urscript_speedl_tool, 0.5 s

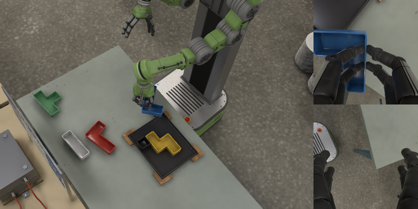R 16 1520 1298, -13 91 -40, -88 -29 -38, 126, tips 18 -74 147, 18 74 147, -18 74 147, -18 -74 147. L 50 1561 922, 4 100 0, -98 4 17, 0, tips 18 5 145, 18 -7 145, -18 -7 145, -18 5 146. Base. Camera 2512, 6 86 50, 100 -7 0

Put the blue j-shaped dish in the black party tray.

speedl(in_tool([0.000, 0.000, 0.000, 0.00, 0.00, 0.00]), a=5) # right
rq_move(0) # right
set_thumb([0.000, 0.000, 0.000]) # right
set_index([0.000, 0.000, 0.000]) # right
set_middle([0.000, 0.000, 0.000]) # right
set_ring([0.000, 0.000, 0.000]) # right
speedl(in_tool([0.065, -0.076, 0.000, 0.01, -0.02, -0.74]), a=5) # left
rq_move(255) # left
set_thumb([0.000, 0.000, 0.000]) # left
set_index([0.000, 0.000, 0.000]) # left
set_middle([0.000, 0.000, 0.000]) # left
set_ring([0.000, 0.000, 0.000]) # left
set_base([0.000, 0.000, 0.000])
